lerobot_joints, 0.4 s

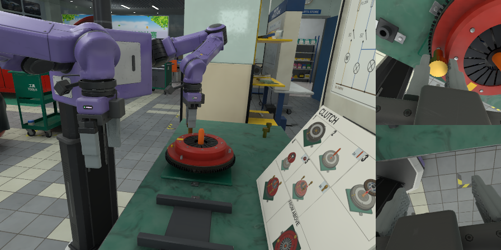R joints 134 71 46 126 -52 -96 48, 410 -280 186, 2 1 -100, 49 -87 0, 94. L joints 120 51 53 138 -63 -81 151, 335 154 132, 0 0 -100, 74 -67 0, 26. Torso joints 762. Base. Camera 823 -564 401, -54 78 -30, 81 58 4
{"right_j1.pos": 134.1, "right_j2.pos": 70.9, "right_j3.pos": 45.8, "right_j4.pos": 125.9, "right_j5.pos": -51.6, "right_j6.pos": -95.6, "right_j7.pos": 48.2, "right_grip.pos": 100, "left_j1.pos": 120.1, "left_j2.pos": 50.7, "left_j3.pos": 53.2, "left_j4.pos": 137.8, "left_j5.pos": -63.3, "left_j6.pos": -80.7, "left_j7.pos": 151.4, "left_grip.pos": 28, "t1.pos": 762.2, "forward.pos": 0.0, "left.pos": 0.0, "turn_left.pos": 0.0}

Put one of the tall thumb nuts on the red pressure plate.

{"right_j1.pos": 134.0, "right_j2.pos": 70.9, "right_j3.pos": 45.8, "right_j4.pos": 125.9, "right_j5.pos": -51.7, "right_j6.pos": -95.5, "right_j7.pos": 48.2, "right_grip.pos": 100, "left_j1.pos": 117.0, "left_j2.pos": 50.4, "left_j3.pos": 53.0, "left_j4.pos": 137.2, "left_j5.pos": -67.0, "left_j6.pos": -79.7, "left_j7.pos": 151.9, "left_grip.pos": 17, "t1.pos": 763.0, "forward.pos": -0.2, "left.pos": 0.0, "turn_left.pos": 0.0}
